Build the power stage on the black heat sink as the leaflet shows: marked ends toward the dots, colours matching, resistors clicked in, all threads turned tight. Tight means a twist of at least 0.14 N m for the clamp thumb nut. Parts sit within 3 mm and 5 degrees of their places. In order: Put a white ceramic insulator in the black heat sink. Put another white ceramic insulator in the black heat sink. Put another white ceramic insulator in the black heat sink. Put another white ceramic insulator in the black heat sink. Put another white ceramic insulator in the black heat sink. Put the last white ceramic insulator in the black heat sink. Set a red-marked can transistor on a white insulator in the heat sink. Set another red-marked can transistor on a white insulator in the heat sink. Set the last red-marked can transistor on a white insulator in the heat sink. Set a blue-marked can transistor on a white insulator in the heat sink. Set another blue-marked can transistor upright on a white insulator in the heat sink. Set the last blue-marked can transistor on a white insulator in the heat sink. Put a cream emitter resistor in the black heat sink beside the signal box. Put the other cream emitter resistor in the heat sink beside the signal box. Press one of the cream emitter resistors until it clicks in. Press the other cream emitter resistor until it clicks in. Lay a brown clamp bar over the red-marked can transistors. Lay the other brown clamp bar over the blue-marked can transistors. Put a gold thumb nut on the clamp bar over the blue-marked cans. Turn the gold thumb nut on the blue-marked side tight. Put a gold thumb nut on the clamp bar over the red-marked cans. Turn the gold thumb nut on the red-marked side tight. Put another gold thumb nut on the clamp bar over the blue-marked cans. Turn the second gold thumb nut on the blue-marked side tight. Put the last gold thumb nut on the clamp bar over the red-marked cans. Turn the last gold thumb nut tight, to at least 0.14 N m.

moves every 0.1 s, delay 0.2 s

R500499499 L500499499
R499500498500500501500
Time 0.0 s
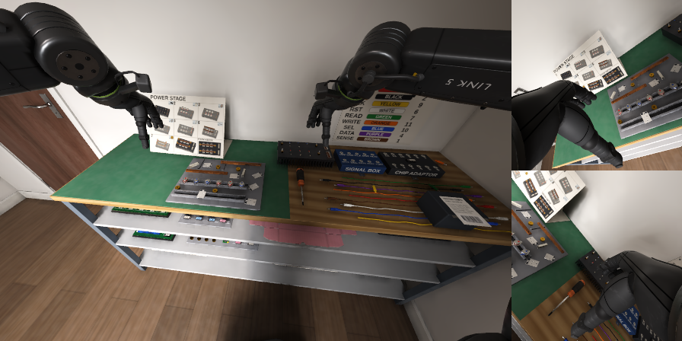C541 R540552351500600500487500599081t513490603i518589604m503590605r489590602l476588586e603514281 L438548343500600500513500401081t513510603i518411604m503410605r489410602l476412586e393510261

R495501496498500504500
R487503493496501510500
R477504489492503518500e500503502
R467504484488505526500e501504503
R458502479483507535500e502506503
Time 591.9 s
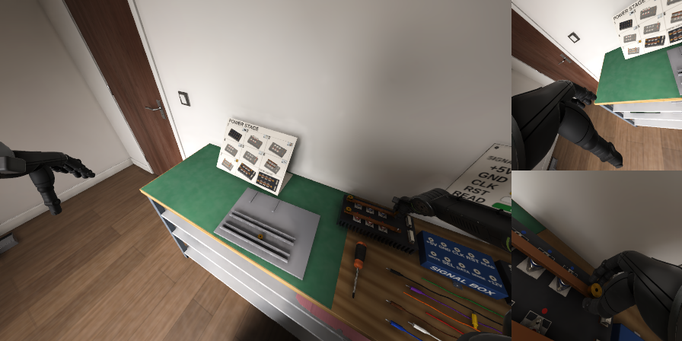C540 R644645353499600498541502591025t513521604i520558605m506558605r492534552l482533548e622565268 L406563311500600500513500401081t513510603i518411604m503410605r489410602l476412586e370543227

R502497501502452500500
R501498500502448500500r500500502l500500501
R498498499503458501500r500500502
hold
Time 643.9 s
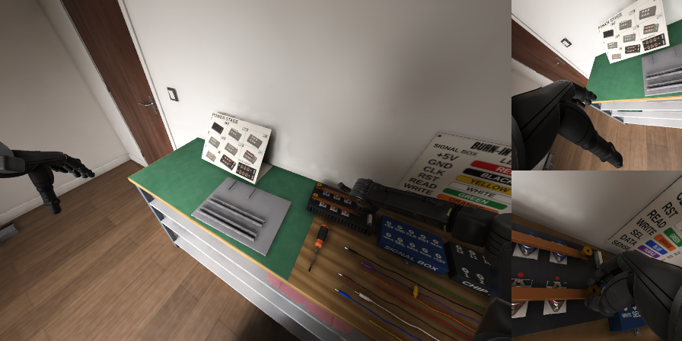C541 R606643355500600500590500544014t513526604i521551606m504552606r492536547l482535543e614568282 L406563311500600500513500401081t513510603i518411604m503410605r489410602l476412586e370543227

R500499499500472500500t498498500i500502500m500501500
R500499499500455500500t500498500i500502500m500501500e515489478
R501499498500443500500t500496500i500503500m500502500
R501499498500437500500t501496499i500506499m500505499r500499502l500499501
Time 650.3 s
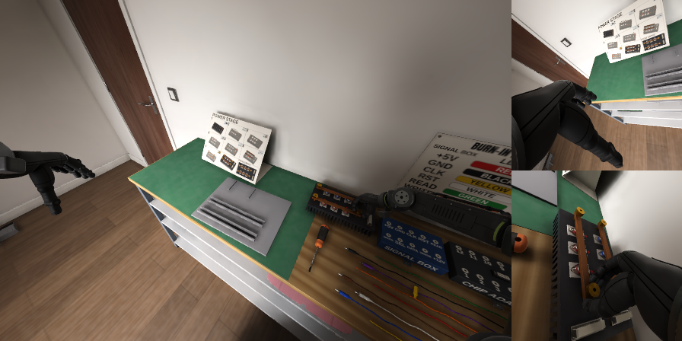C540 R607644355502600498449502586025t512520604i520558605m505558605r491534552l481533547e620565272 L406563311500600500513500401081t513510603i518411604m503410605r489410602l476412586e370543227

R497498500502442502500l500500501
R497498499501459502500r500501501l500500501
Rl500500501
Rl500500501
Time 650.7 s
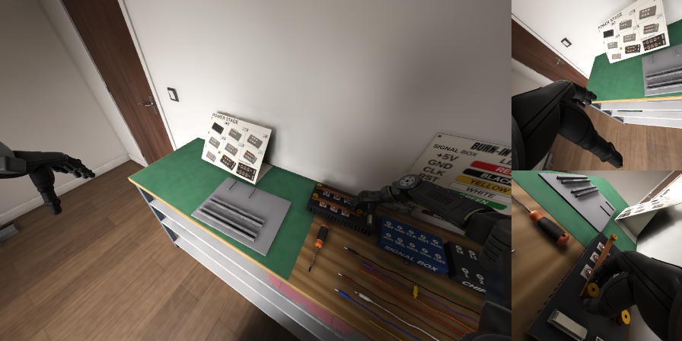C541 R606644356500600500408500540025t513520604i520558605m506558605r491533554l482533548e612573282 L406563311500600500513500401081t513510603i518411604m503410605r489410602l476412586e370543226

Rr500500501
Rl501500501
hold
hold
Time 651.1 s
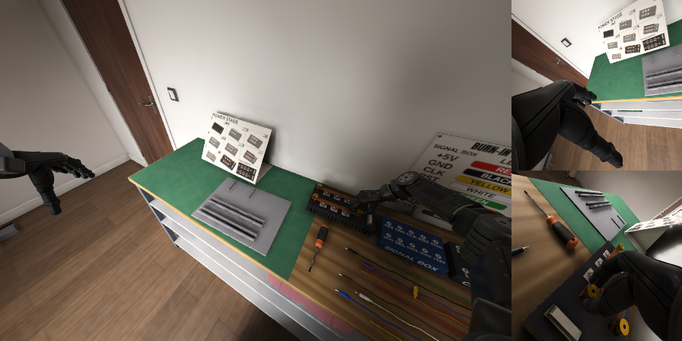C540 R606643356500600500406500534025t513520604i520558605m506558605r491534555l482533549e611573284 L406563311500600500513500401081t513510603i518411604m503410605r489410602l476412586e370543227

hold
R500500499l500499501
R501500499
hold
hold
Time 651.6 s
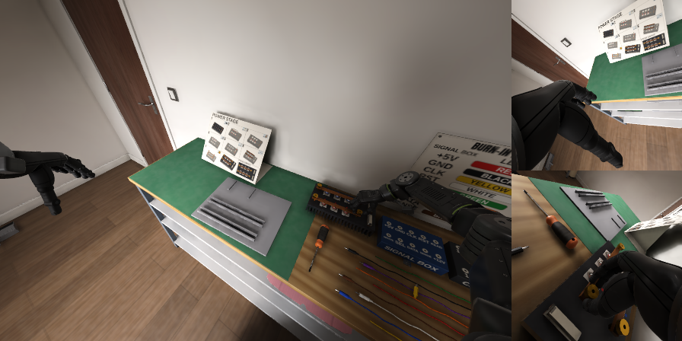C541 R606644356500600500406500534025t513520604i520558605m506558605r492534556l482533550e611573284 L406563311500600500513500401081t513510603i518411604m503410605r489410602l476412586e370543227

hold
Rt500504500i500496500m500496500
Rt500505500i500495500
Ri500495500m500496500
Rt500504500i500495500m500496500
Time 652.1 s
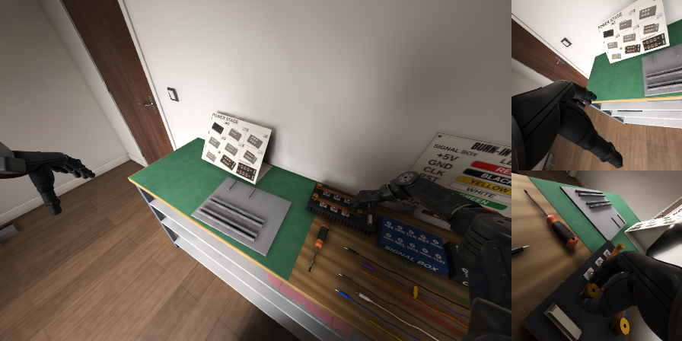C541 R607644356500600500406500534022t513522604i520556605m506556605r492534556l482532550e611573285 L406563311500600500513500401081t513510603i518411604m503410605r489410602l476412586e370543227

Rt500499500i499500500m500496501
Rm500496501
Rt500503499i499497499m500500499
Rt501508498i500494499m500498498r500500499l500501499
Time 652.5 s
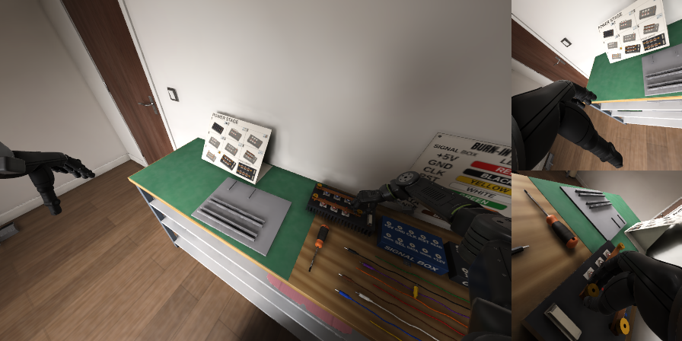C541 R607644356500600500406500534017t512524605i520554606m506552606r492534556l482532550e611573285 L406563311500600500513500401081t513510603i518411604m503410605r489410602l476412586e370543227

Rr500500497l501500498
Rt501508498m500497499
R500499499500508500500t501509498i499494498l501500498
R500499499500528500500m499496499r500500498l501500498e519487477
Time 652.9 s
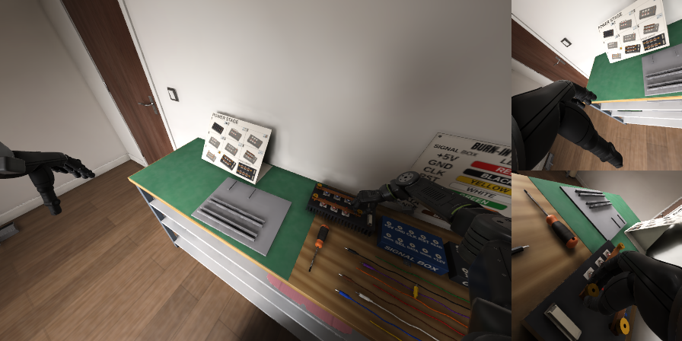C541 R607644356500600500406500534015t513525604i521553606m506552605r492534554l482533549e611573285 L406563311500600500513500401081t513510603i518411604m503410605r489410602l476412586e370543227

R499499499501547500500t501509498i498493498r500500498
R500499498501557500500t501510497r500500498l500500498
R499499498501558500500t502511497i498492498r500500498l500500498
R499499498501552501500t503512496i498491497m500497498r500500498
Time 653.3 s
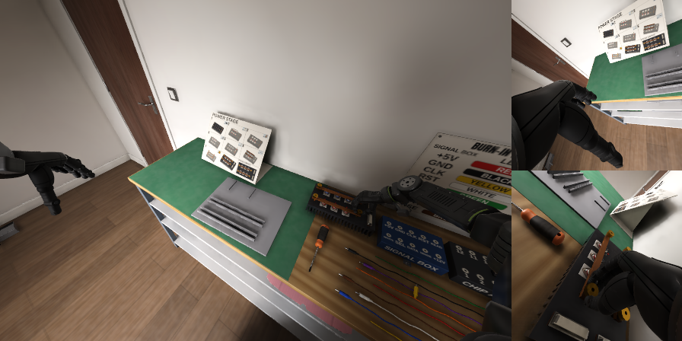C541 R607644356501600499429502570013t511526604i520553606m505550605r492533552l483533546e618568275 L406563311500600500513500401081t513510603i518411604m503410605r489410602l476412586e370543227

R498499499502546501500r500500498l500500498
R497499499502541501500r500501498
R497499499502542501500l500501499
R498499500501546501500
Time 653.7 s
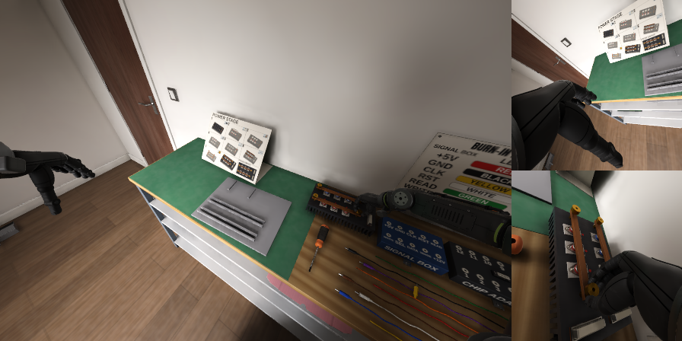C541 R607644355501600498478502598013t511527604i520552606m505551604r492533549l482533544e622563270 L406563311500600499513499401081t513510603i518411604m503410605r489410602l476412586e370543227

R498498500502552500500
R498498501502558499500t506511497r500501499l500501499
R498498501502563499500
R498498501501566499500e481514532
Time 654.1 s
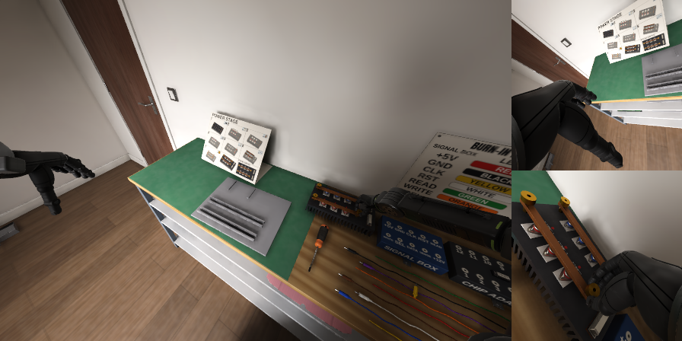C540 R606644355499600499534502594012t510527604i520552606m505551604r492534548l482534544e621564271 L406563311500600500513500401081t513510603i518411604m503410605r489410602l476412586e370543227

R498498501501562499500
R498498501500544498500t507512496m500496499r499501499l500501500
hold
hold
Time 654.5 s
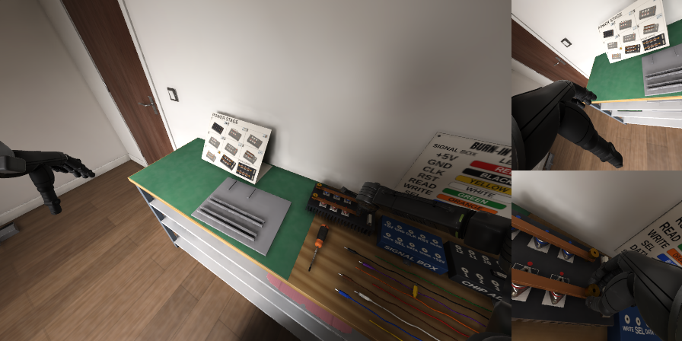C540 R606644356499600500586501551013t510526604i520552605m505551604r492535547l482535543e615568280 L406563311500600500513500401081t513510603i518411604m503410605r489410602l476412586e370543227

hold
hold
Rt507512497m500497499
R498498501500499500500t503506499i499496499m500499500
